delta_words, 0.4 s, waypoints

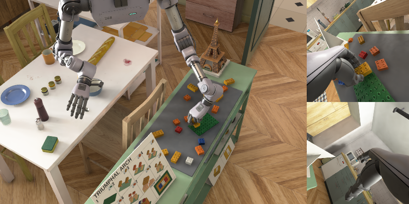R -366 1163 1043, -29 71 -64, 20 -61 -77, 96, tips 15 -12 123, 26 105 124, 5 106 125, -16 106 122, -40 102 103. L 195 1498 1275, -1 100 0, 85 0 53, 25, tips 14 -27 124, 22 -67 125, 5 -67 125, -12 -42 56, -28 -39 51. Base. Camera 2356, -2 72 69, 100 3 0

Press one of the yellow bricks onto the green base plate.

R right 0 L right 18 down 19 near 5 ccw 7 close 15t506459480i498524491m500521490r500501500l500500500 B500500500
